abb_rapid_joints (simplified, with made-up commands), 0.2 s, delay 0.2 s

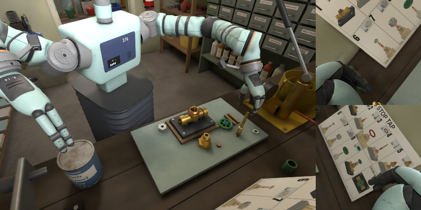R joints 40 137 -26 116 139 -58 32, 393 -407 294, 0 0 -100, 100 0 0, 81, tips 13 -10 103, 18 89 104, 3 90 105. L joints 91 40 -65 71 98 -73 41, 638 61 155, -1 0 -100, -85 52 1, 21, tips 13 -16 105, 13 -63 105, 5 -36 62. Torso joints 259. Base. Camera 679 -439 533, -49 58 -66, 77 63 -2
T_ROB_R: MoveAbsJ [39.8,136.9,-25.7,116.4,139.5,-57.8,31.5], v10, fine, tool0;
T_ROB_R: g_MoveTo 80.6;
T_ROB_R: Set_thumb [12.6,-10.3,103.3];
T_ROB_R: Set_index [17.8,89.0,104.3];
T_ROB_R: Set_middle [3.4,89.6,105.3];
T_ROB_L: MoveAbsJ [90.7,40.4,-65.0,71.3,97.8,-73.3,40.9], v10, fine, tool0;
T_ROB_L: g_MoveTo 21.3;
T_ROB_L: Set_thumb [12.9,-15.6,104.6];
T_ROB_L: Set_index [13.2,-62.9,105.3];
T_ROB_L: Set_middle [5.4,-36.2,62.1];
Set_torso [259.3];
Set_base [0.0,0.0,0.0];

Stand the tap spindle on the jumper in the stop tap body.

T_ROB_L: MoveAbsJ [90.9,39.5,-64.9,68.5,97.2,-72.9,40.1], v60, fine, tool0;
T_ROB_L: g_MoveTo 13.8;
T_ROB_L: Set_thumb [13.0,-21.0,104.6];
T_ROB_L: Set_index [13.3,-56.7,105.3];
T_ROB_L: Set_middle [5.4,-36.2,61.7];
Set_base [0.0,0.1,0.0];
